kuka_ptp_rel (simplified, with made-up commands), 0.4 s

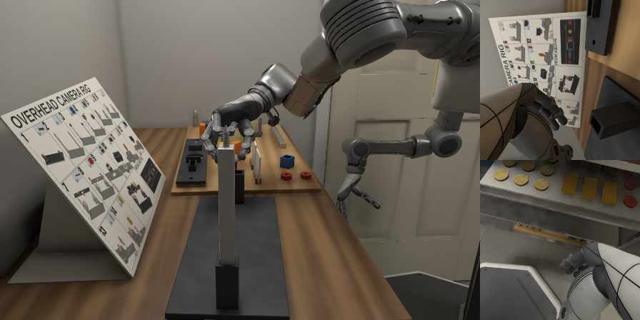R joints 2 13 -33 97 -155 86 -162, 300 -20 556, -62 1 -78, 73 36 -58, 104, tips 9 -10 133, 25 112 135, 7 113 135, -11 113 131. L joints 40 91 -72 130 27 -111 69, 430 603 929, -44 71 -54, -85 -53 -1, 31, tips 15 -27 134, 25 -74 136, 7 -74 135, -11 -43 71. Torso joints 672. Base. Camera 7 1220 1177, 51 -79 -33, -84 -54 0

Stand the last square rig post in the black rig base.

R: PTP_REL {A1 0.01, A2 0.02, A3 0.00, A4 0.22, A5 0.01, A6 0.19, A7 0.09}
L: PTP_REL {A1 4.88, A2 -8.30, A3 6.01, A4 0.45, A5 8.22, A6 -3.66, A7 5.89}
L: GRIP(31.5)
SET_torso({t1 -1.2})
